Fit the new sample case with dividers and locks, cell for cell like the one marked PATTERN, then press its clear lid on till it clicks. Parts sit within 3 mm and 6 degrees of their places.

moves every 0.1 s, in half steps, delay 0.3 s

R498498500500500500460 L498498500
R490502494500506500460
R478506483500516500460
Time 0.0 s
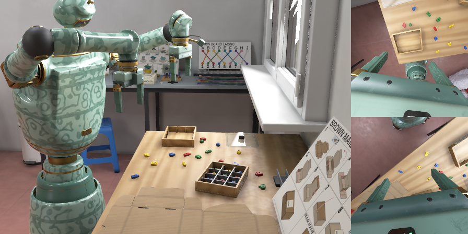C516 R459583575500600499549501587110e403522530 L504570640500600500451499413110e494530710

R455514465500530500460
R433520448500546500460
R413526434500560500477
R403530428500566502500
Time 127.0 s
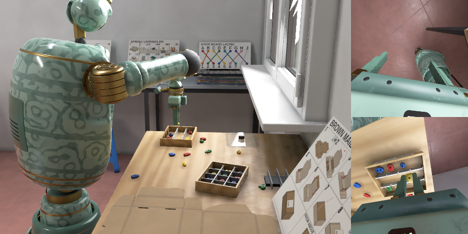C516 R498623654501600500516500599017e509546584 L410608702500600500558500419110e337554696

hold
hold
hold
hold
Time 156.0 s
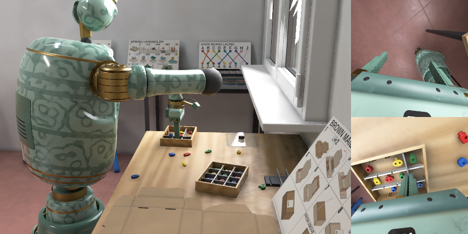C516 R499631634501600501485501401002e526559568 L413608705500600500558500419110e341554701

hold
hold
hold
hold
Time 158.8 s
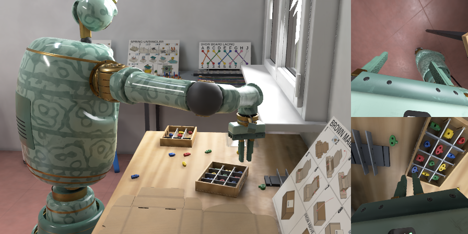C516 R559623550499600500402500480016e518554491 L413608705500600500558500419110e341554701

R551504480500518498500
R525502492
hold
R502498500500500498500
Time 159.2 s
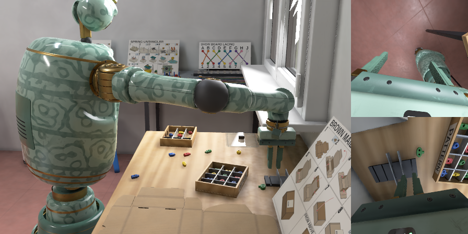C516 R579625542499600500400499505016e523555499 L413608705500600500558500419110e341554701

hold
hold
hold
R500514500
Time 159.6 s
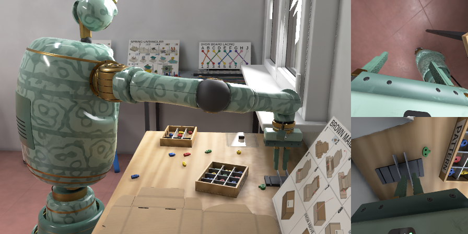C516 R583625541500600500400499509016e524555501 L413608705500600500558500419110e341554701

R500530500500502500500
R500536500
R500532500
R498518500500500498500
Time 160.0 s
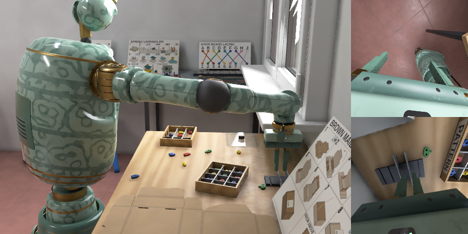C516 R583627541500600500400500509016e524555501 L413608705500600500558500419110e341554701

R498506500
hold
hold
R500498500500500500484
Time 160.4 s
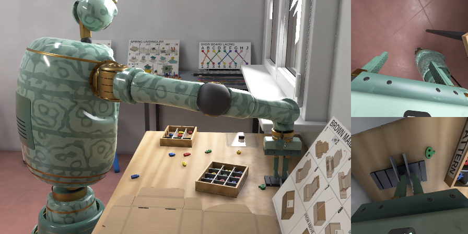C516 R583633541500600500400500510016e525558502 L413608705500600500558500419110e341554701

hold
hold
hold
hold
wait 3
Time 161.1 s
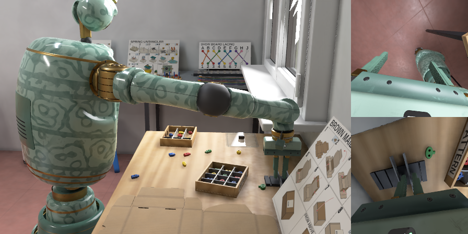C516 R583633541500600500400500510015e525558502 L413608705500600500558500419110e341554701

hold
hold
R500484498
R496464501500498500500
R483444506500494500500
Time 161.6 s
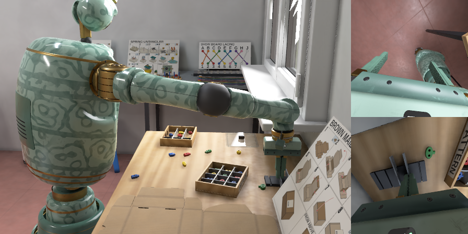C516 R583633541500600500400500510002e525558502 L413608705500600500558500419110e341554701

R464438514500486500500
R431458530500472498500
R403486543499460496500
R388498548501456496500
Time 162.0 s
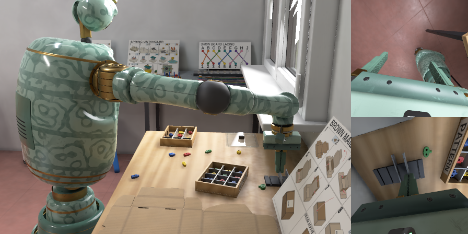C516 R582626542501600500400501508002e524555500 L413608705500600500558500419110e341554701

R384500551502454498500
R388500558502452498500
R397500569503450497500e503496503
R407502585503450497500e521494528
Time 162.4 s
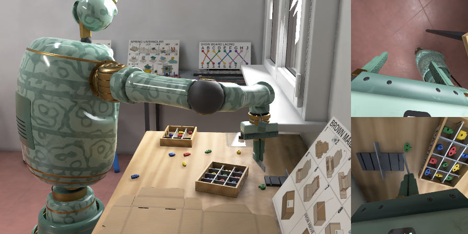C516 R564621549505600500402504483002e518554491 L413608705500600500558500419110e341554701

R419502594503450497500e534496550
R430502606503452497500e545498570
R439502612505452497500e547500588
R446502613505452497500e544496593
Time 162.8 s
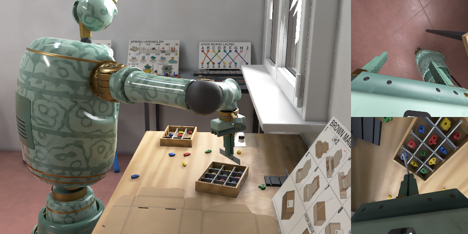C516 R542621563507600503414508450002e519553492 L413608705500600500558500419110e341553701

R446500615506454499500
R447500617506454499500
R447502617506454499500
R446502615506454499500
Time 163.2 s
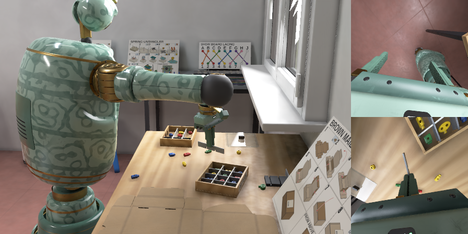C516 R528621585508599508437512423002e528552509 L413608705500600500558500419110e341554701

R445502617508452498500
R447502617508452498500
R446502615508454498500e488502609
R448500606508458500500
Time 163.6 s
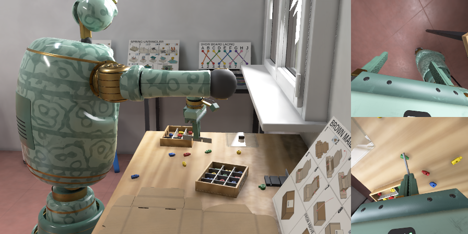C516 R517622609505599513466514407002e533553533 L413608705500600500558500419110e341554701

R455500592506464501500
R470508564504474501500
R483512541504484499500
R490510519502492500500
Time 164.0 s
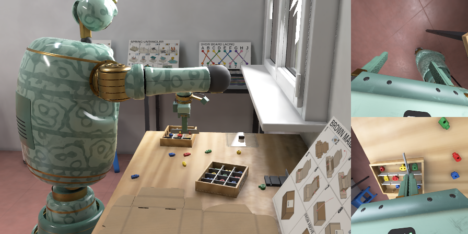C516 R505622633501598519498519402002e531554555 L413608705500600500558500419110e341553701

hold
hold
hold
hold
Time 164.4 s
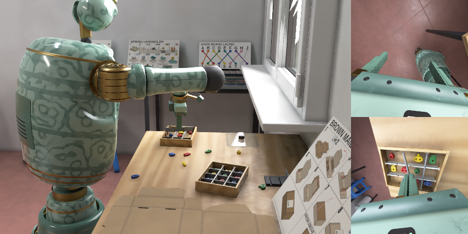C516 R500624642498598521511521403002e528556565 L413608705500600500558500419110e341554701

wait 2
R500500500502500500500
R502502500
R502506500502498500500
R502508502
R500508502500508500500
R498504500500524500500
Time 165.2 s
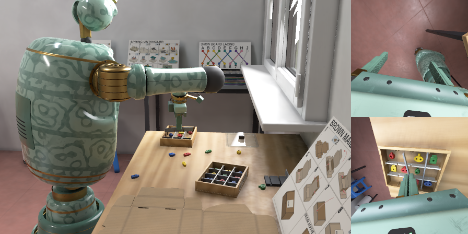C516 R500624643498598521512521403002e528557564 L413608705500600500558500419110e341554701

R498502500500534500500
R498500500500538500500
R498502498500530500500
R500502498
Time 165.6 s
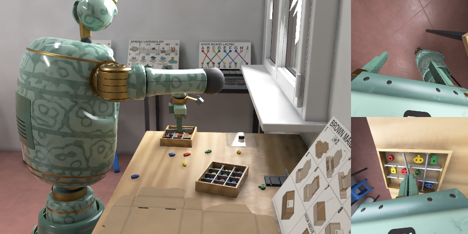C516 R500626643499598522505522403002e528558565 L413608705500600500558500419110e341554701

R500504500
R500506500
R500504498
R499502496
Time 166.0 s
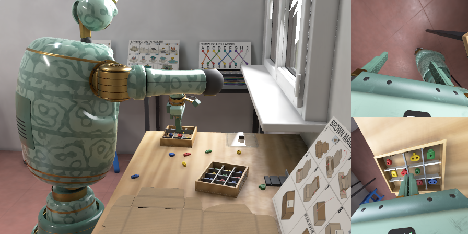C516 R500626643504598522485522404002e527559565 L413608705500600500558500419110e341554701

R499502494
hold
R499502496
R499500496
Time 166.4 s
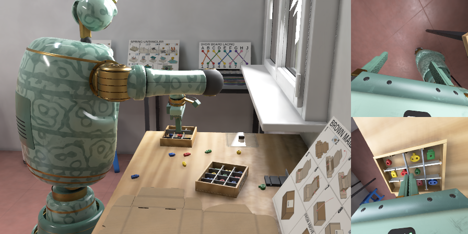C516 R500627643504597522485522404002e527559565 L413608705500600500558500419110e341554701

R499500494
R499502496
R500502500494500501500
R501502504486500501500
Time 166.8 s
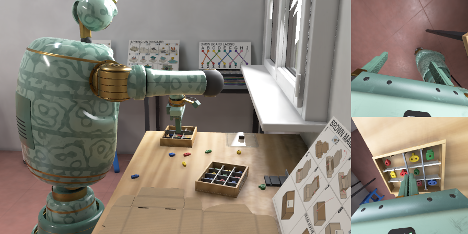C516 R500627642504597522485522404002e527560565 L413608705500600500558500419110e341554701

R501500504478500503500
R501500506476500503500
R501502504476500503500
R501504504486500503500
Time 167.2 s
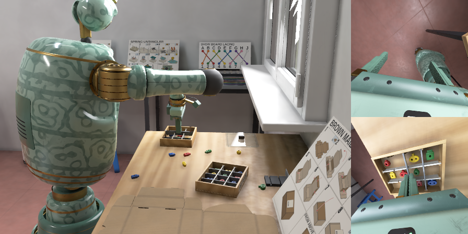C516 R500628642503599517485517403002e527559567 L413608705500600500558500419110e341554701

R500506500496500501500
R500506500
hold
R498500500
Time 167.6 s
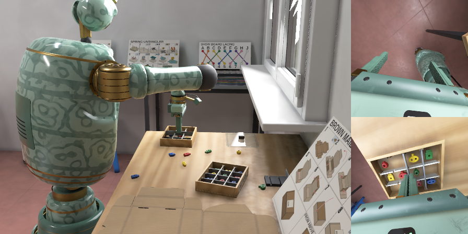C516 R500629643500600501485501401002e523557575 L413608705500600500558500419110e341554701

hold
hold
R500502500
R502502500
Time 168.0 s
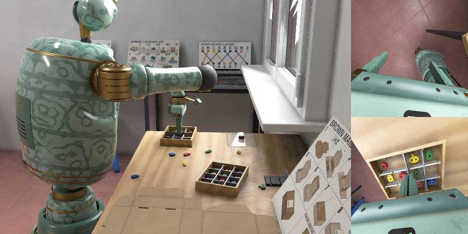C516 R500630643501600501485501401002e523558575 L413608705500600500558500419110e341554701

hold
R502504500
R500506500
hold
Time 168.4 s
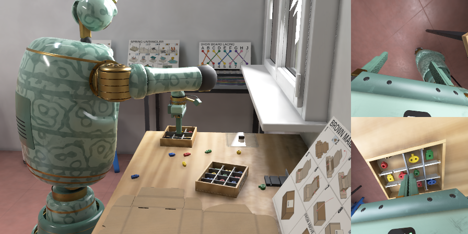C516 R500630643500600501485501401002e523558575 L413608705500600500558500419110e341554701

hold
hold
hold
R500504500
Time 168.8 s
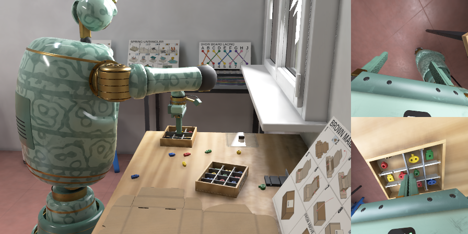C516 R500630643501600501485501401002e523558575 L413608705500600500558500419110e341554701

hold
hold
R500506498
hold
R502508500
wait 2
R500508500
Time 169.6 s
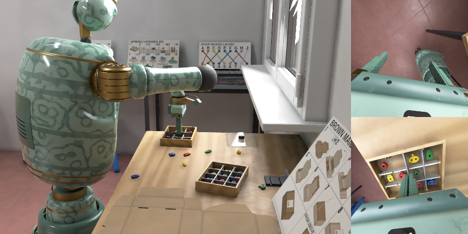C516 R500630643501600502485502401002e523558575 L413608705500600500558500419110e341554701

R498510500
hold
R500512498
R500514498
hold
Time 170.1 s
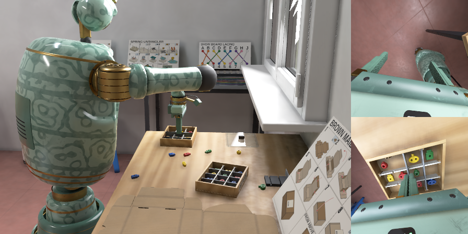C516 R500630643501600501485501401002e523558575 L413608705500600500558500419110e341554701

R500500500
hold
hold
hold
hold
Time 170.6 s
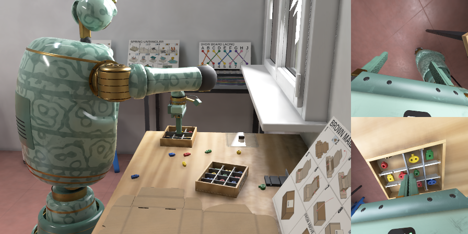C516 R500630643501600502485502401002e523558575 L413608705500600500558500419110e341554701

hold
hold
R500498500
hold
